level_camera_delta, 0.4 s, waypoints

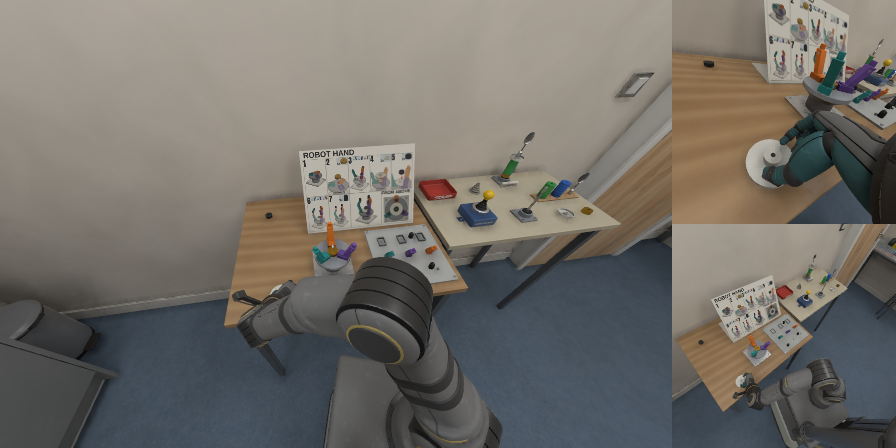R -161 618 316, -37 87 33, 67 0 75, 23, tips 13 15 105, 13 64 105, 5 37 62. Base. Head 9 46. Camera 636, 0 72 70, 100 0 0

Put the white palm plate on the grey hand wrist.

R497509504499500500500t500501500i500499500m500500500 B500500500 E502500
